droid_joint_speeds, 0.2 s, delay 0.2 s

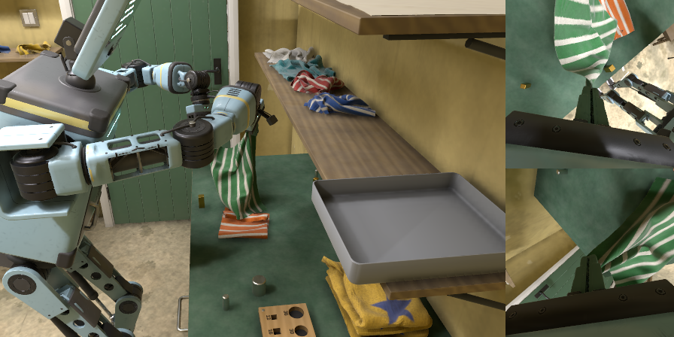R joints 113 -11 -83 54 -88 61 95, 557 225 1061, 17 55 -82, -45 -69 -56, 2. L joints 94 82 -70 125 -77 73 -6, 392 308 1007, 12 -40 -91, -75 -63 19, 2. Torso joints 449. Base. Camera 419 -1055 1600, 9 88 -47, 99 -10 0

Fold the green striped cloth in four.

[-0.01, -0.14, 0.01, -0.19, 0.00, -0.04, -0.10, 0.99, -0.02, 0.03, -0.01, -0.02, 0.01, -0.03, 0.03, 1.00, 0.000, 0.000, 0.000, 0.00]
